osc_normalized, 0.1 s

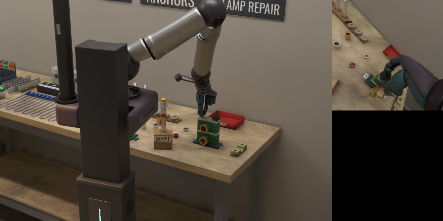R 495 -166 147, 0 1 -100, 100 3 0, 27, tips 15 25 124, 24 67 125, 6 67 125, -10 43 56, -22 41 51. Base. Camera -1503 -717 969, 88 31 -37, 34 -94 0

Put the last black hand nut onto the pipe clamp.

[0.000, 0.000, 0.000, -0.004, 0.005, -0.247, 0.75, 0.001, -0.008, 0.000, 0.000, 0.000, 0.000, 0.000, 0.006, 0.001, 0.000, 0.000, 0.000, 0.000, 0.000, 0.000, 0.000, 0.000, 0.000]
